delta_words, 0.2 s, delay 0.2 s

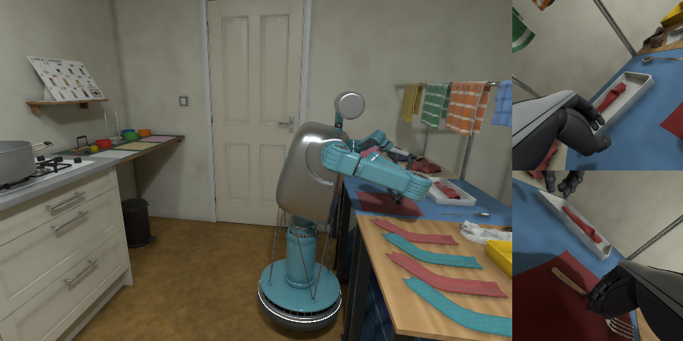R 674 512 1252, 12 99 -2, 98 -12 -19, 2, tips 15 39 124, 21 56 126, 4 56 125. L 796 429 1443, 23 97 -6, -94 24 24, 21, tips 15 -29 124, 21 -64 126, 4 -65 125. Base. Camera 1322, 0 29 96, 100 0 0

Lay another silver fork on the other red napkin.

R left 3 down 9 tipright 1 close 2t502517493i499489495m500494497 L right 0 close 1t500500500i500500500m500500500
